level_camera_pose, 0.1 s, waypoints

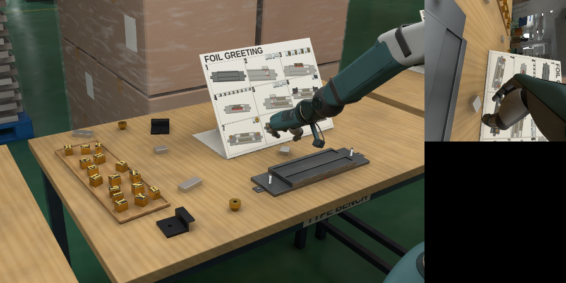R 216 544 1180, 23 75 62, -94 0 34, 21, tips 15 21 124, 15 71 126, 6 44 74. Base. Camera 1450, 1 43 90, 100 -1 0
R554636545523575562406500534021t500500500i500500500m500500500 B500500500

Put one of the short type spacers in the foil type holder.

R554639546523574563406500534021i500501500
